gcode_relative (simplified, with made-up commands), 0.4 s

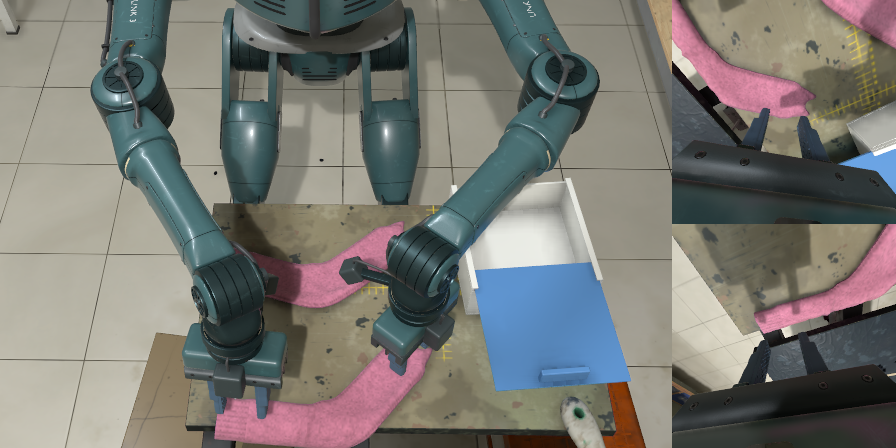R 665 -87 65, 18 -2 -98, 13 99 0, 40. L 591 123 56, 0 1 -100, -75 66 1, 40. Base. Camera 1075 28 994, -59 0 -81, 0 100 0

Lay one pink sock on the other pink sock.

T1 G91 G1 X-3.5 Y-1.7 Z-27.2 A0.0 B0.0 C0.5 S40.5
T2 G91 G1 X-1.3 Y2.4 Z-26.0
